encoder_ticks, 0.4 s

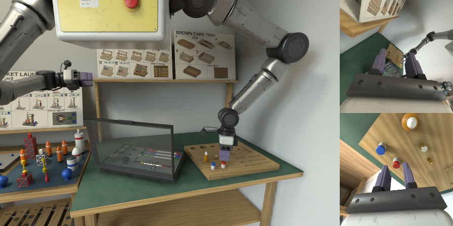R joints 39 68 -121 111 15 -39 10, 144 -389 80, 0 0 -100, 98 -18 0, 30. L joints -37 18 23 131 114 -66 -50, 255 250 391, 47 -88 0, -76 -41 50, 47. Torso joints 766. Base. Camera -562 -199 422, 97 7 -22, 7 -100 2
2493,2819,670,3307,2223,1605,2157,30,1623,2255,2313,3543,3350,1292,1477,47,766,0,0,2048

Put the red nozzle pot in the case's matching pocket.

2461,2778,682,3242,2211,1632,2177,30,1623,2255,2313,3543,3350,1292,1477,47,766,0,0,2048
